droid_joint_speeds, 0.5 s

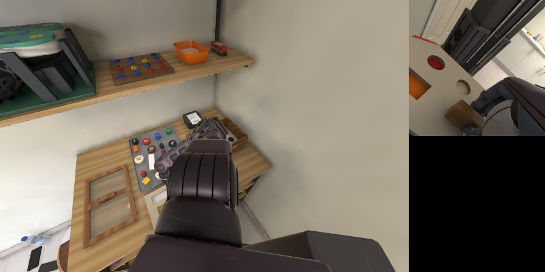R joints -8 63 -34 99 90 -70 -116, 203 -283 58, -1 0 -100, -59 81 1, 11, tips 13 26 104, 20 49 106, 5 50 105, -9 36 47, -19 35 42. Torso joints 895. Base. Head -83 49. Camera 59 -82 753, 8 -65 -75, -99 -12 0

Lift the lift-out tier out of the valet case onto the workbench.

[0.05, -0.13, -0.05, -0.21, -0.06, 0.01, -0.12, 0.83, -0.007, -0.045, 0.014, 0.006, 0.029, 0.009, 0.001, 0.019, 0.007, 0.000, 0.000, 0.000, 0.000, 0.000, 0.000, 0.000, 0.000, 0.000, 0.000, 0.00, 0.00]
